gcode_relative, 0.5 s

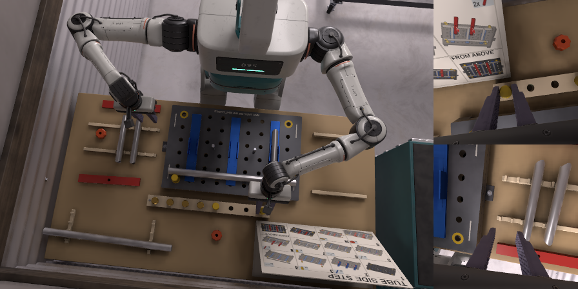R 277 -344 906, 1 10 -100, -2 -100 -10, 42. L 571 96 885, 34 -1 -94, -2 -100 0, 24. Base. Camera 649 -53 2110, -24 -3 -97, -8 100 -1

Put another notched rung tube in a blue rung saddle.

T1 G91 G1 X-2.4 Y-41.7 Z-2.8 A0.3 B0.2 C0.0 S41.6
T2 G91 G1 X0.0 Y0.0 Z0.0 A0.0 B0.0 C0.0 S0.0
